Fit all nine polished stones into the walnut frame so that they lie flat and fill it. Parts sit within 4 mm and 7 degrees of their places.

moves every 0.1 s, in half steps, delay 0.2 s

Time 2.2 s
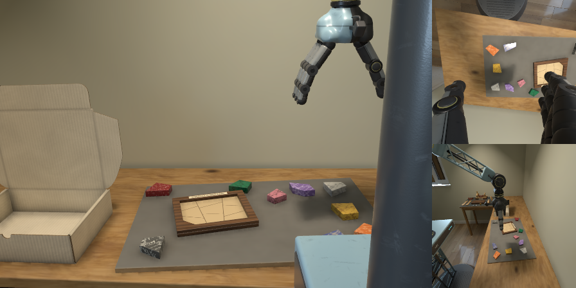C519 R567548473500600501400500503152t500408676i530590678m500590678r470590678e586422373

hold
B505500500
B517500500
B530500500
B533500500
B525500500
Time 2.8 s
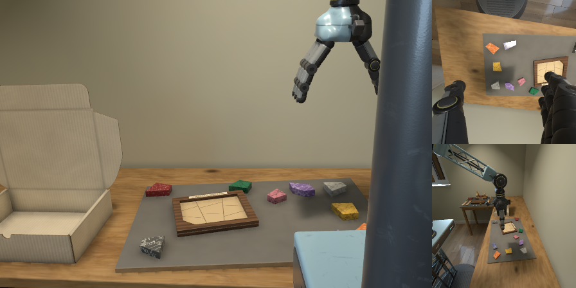C519 R567548480500600501400500503152t500408676i530590678m500590678r470590678e586422379

hold
hold
hold
hold
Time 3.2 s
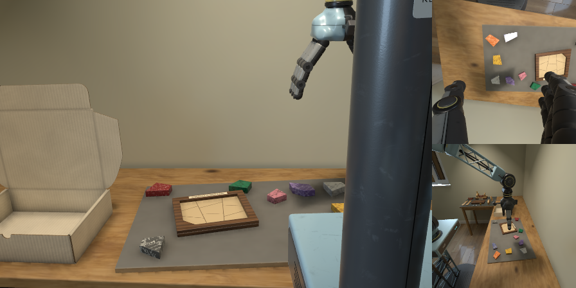C519 R568548486500600500400500503152t500408676i530590678m500590678r470590678e586422386

hold
hold
hold
Ri500504498r500504498
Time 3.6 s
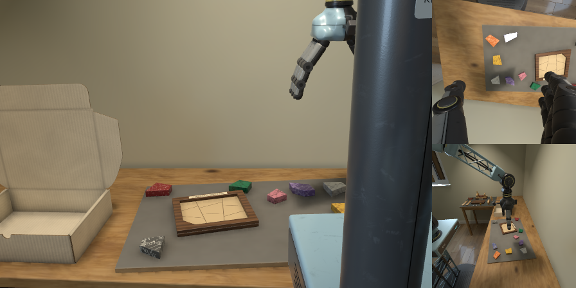C519 R568548486500600500400500503152t500408676i530590678m500590678r470590678e586422386

Ri500515493r500515493
Ri500524487r500524487
Ri500527483r500527483
Ri500520485r500520485
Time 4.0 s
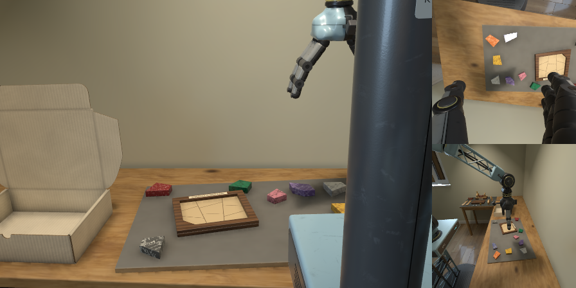C519 R568548486500600500400500503152t500408676i530604672m500590678r470604672e586422385

hold
hold
hold
R493500504500502500500t500501500m500499500
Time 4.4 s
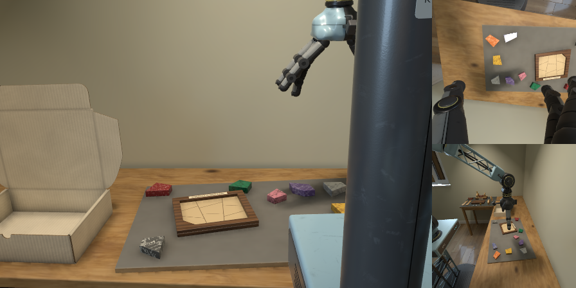C519 R568548486500600500400500503152t500407676i530624657m500590678r470624657e586422385

R487500510500504500500t500504500m500496500
R478504517500506500500t500508500m500493500
R469510523500508500500t500510500m500491500
R461516529500510500500t500510499m500490499
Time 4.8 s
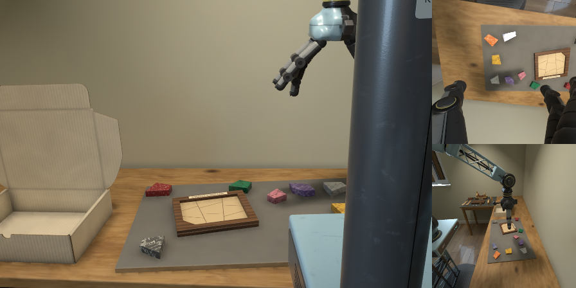C519 R565548488500600500400500505150t500412676i530624657m500585679r470624657e586423388

R459524533500510500500t500509499m500490499
R458528534500512500500t500507500m500490500
R458534532501512501500t500506500m500490500
R457536530501512501500t500506500m500489500
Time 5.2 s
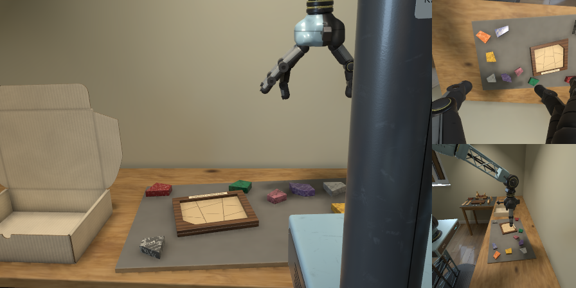C519 R557553495500600500401500513125t500423676i530624657m500572678r470624657e583427397

R457540530501510501500t500507500m500489500
R458544532501510499500t500508500m500489500
R458548532501512499500t500508500m500489500
R457550533501512501500t500509500m500489500
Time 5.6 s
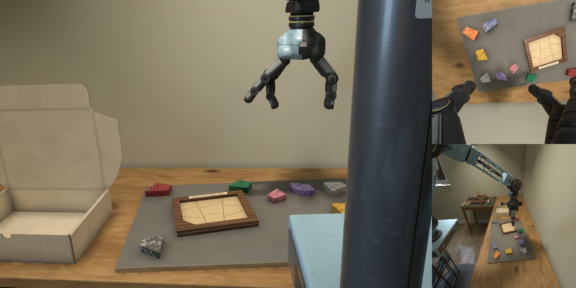C519 R548561501500600500402500521104t500431676i530624657m500559678r470624657e580433406

R458552532501512501500t500509499m500489500
R459556533501510501500t500509499m500489500
R458558532501510501500t500509500m500495500
R458562532501512501500t500509500m500496500
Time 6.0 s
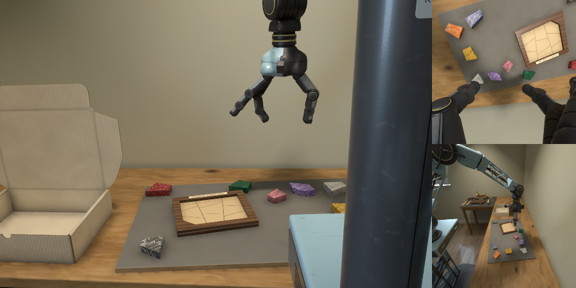C519 R539573508499600500405500530081t500441676i530624657m500545678r470624657e574441417

R458564532501512499500t500509500
R458566532501510499500t500510500
R457568533501510501500t500502500i500500501m500496500r500500501
R458570532501512501500t500508499i500497503m500485497r500497503
